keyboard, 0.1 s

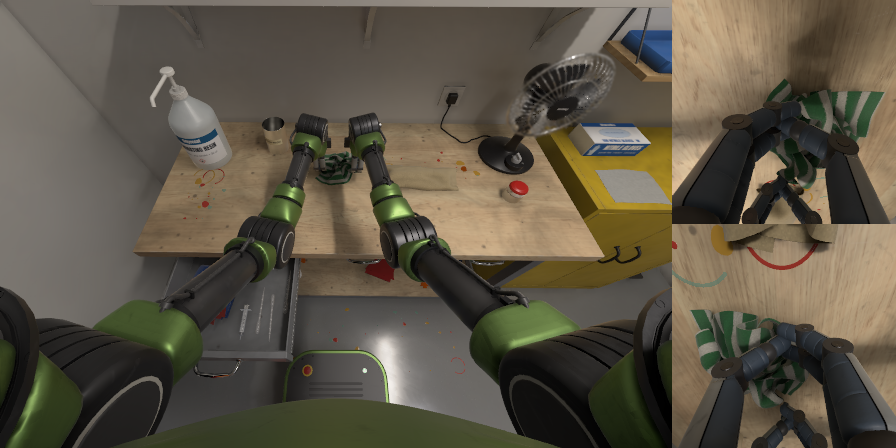R 71 685 664, -2 100 0, 3 0 -100, 0, tips 0 -2 143, 12 2 146, -12 3 144. L -54 685 661, 3 100 0, 5 0 100, 0, tips 0 -2 138, 12 7 142, -12 9 142. Base. Head 0 58. Camera 1638, 0 85 53, 100 0 0

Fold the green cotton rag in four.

R> r1 s1 thumb 0 -22 9 index 0 20 7 middle 0 18 6 L> r1 s1 z23 thumb 0 10 1 index 0 -10 1 middle 0 -8 0
